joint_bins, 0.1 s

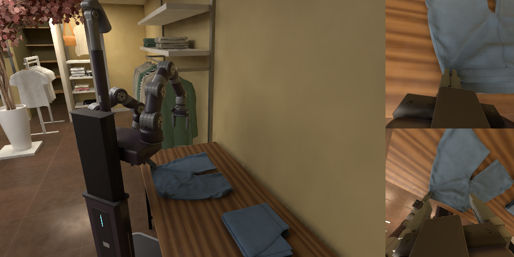R joints -4 23 18 99 0 46 4, 430 -166 323, -11 -1 -99, 0 -100 1, 94. L joints -24 59 60 87 -21 -65 -13, 313 -2 36, 41 -54 -74, -80 -60 0, 5. Torso joints 863. Base. Camera -876 -863 877, 85 39 -36, 42 -91 -1

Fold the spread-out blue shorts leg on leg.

128 128 128 128 128 128 128 255 127 128 127 128 127 129 128 0 128 128 127 130
